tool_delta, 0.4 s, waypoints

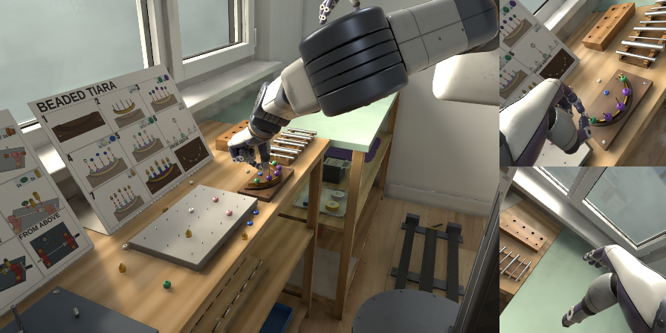R 280 119 1259, 0 100 0, -89 0 45, 96, tips 15 -12 123, 21 106 124, 4 106 125, -13 107 122, -28 104 102. L 11 408 821, 8 99 7, 62 1 -79, 0, tips 18 -35 106, 19 -55 107, 7 -45 64, -10 -43 57, -22 -42 52. Base. Camera 475, 0 44 90, 100 1 0

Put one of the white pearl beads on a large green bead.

R500500500500500500500 L500501505500500500501t500498500i500503499m500501501r500501502l501501501 B500500500
